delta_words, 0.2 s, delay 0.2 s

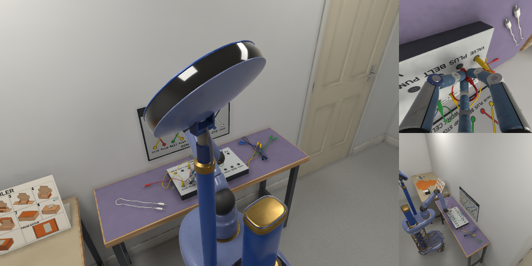R -108 1076 1088, -61 77 19, -75 -64 16, 6, tips 0 -9 144, 12 4 146, -12 4 146. Base. Camera 1157, -3 57 82, 100 6 0

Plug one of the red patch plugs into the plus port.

R down 4 tipaway 0 close 6t500503498i488496494m511496494 B500500500
